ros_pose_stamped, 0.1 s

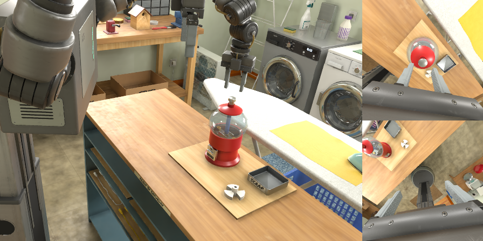R 379 -78 579, 0 0 -100, 0 -100 0, 110. L 606 269 325, 0 0 -100, 89 -46 0, 46. Base. Camera 283 -896 828, 11 87 -49, 99 -7 8
right_pose: {position: {x: 0.3792, y: -0.0776, z: 0.5792}, orientation: {x: -1.000, y: 0.000, z: 0.000, w: 0.000}}
right_gripper: {position: 0.1100}
left_pose: {position: {x: 0.6062, y: 0.2690, z: 0.3250}, orientation: {x: 0.855, y: 0.518, z: 0.000, w: 0.001}}
left_gripper: {position: 0.0460}
base: {forward: 0.0000, left: 0.0000, turn_left: 0.000}

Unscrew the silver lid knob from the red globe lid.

right_pose: {position: {x: 0.3793, y: -0.0773, z: 0.5791}, orientation: {x: -1.000, y: 0.000, z: 0.000, w: 0.000}}
left_pose: {position: {x: 0.6057, y: 0.2698, z: 0.3228}, orientation: {x: 0.855, y: 0.518, z: 0.000, w: 0.001}}
base: {forward: -0.0001, left: 0.0000, turn_left: 0.000}
